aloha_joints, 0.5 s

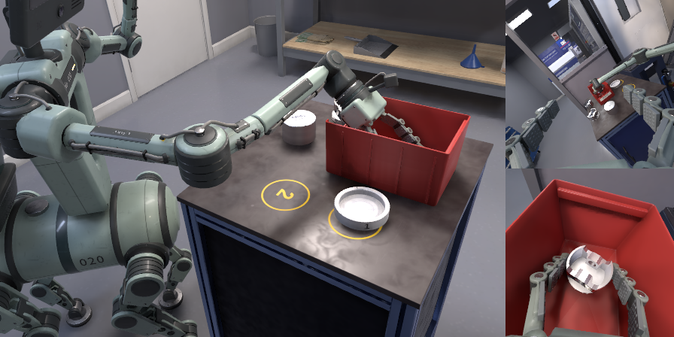R joints 86 30 -82 71 -145 90 84, 793 -303 41, 54 -55 -64, -71 -70 0, 79. L joints 37 62 19 136 -71 60 -16, 407 159 345, 55 -83 -7, -78 -48 -39, 116. Torso joints 232. Camera 396 -961 561, 10 80 -59, 98 -17 -7
[0.642, 1.086, 0.327, 2.366, -1.235, 1.049, -0.275, 1.00, 1.503, 0.528, -1.431, 1.242, -2.534, 1.568, 1.462, 0.68, 0.232]

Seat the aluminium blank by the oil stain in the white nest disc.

[0.642, 1.086, 0.327, 2.366, -1.235, 1.050, -0.275, 1.00, 1.502, 0.528, -1.429, 1.241, -2.531, 1.569, 1.465, 0.78, 0.232]
